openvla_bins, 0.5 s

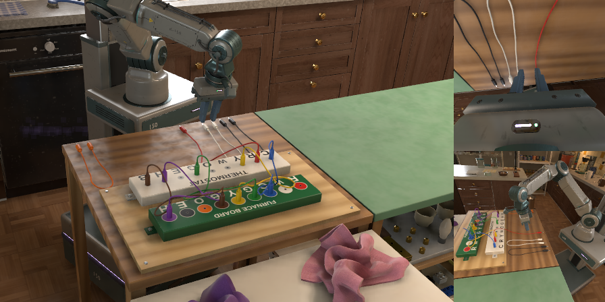R -52 -94 1562, -22 74 64, -88 13 -46, 22. Base. Camera 770, 5 -87 -49

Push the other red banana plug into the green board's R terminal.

90 124 157 177 105 133 51 128 128 128
